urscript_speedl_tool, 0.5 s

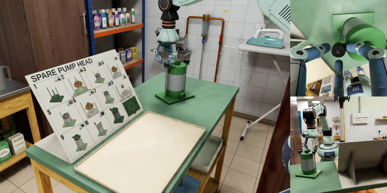R 105 295 1045, 0 100 -1, 100 0 -1, 37, tips 0 -27 147, 23 13 147, -23 14 147. Base. Camera 1296, 0 42 91, 100 -1 0

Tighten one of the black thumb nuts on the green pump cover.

speedl(in_tool([0.046, 0.069, -0.060, -0.01, 0.01, -1.37]), a=5)
rq_move(183)
set_thumb([0.000, 0.000, 0.000])
set_index([0.000, 0.000, 0.000])
set_middle([0.000, 0.000, 0.000])
set_base([0.000, 0.000, 0.000])
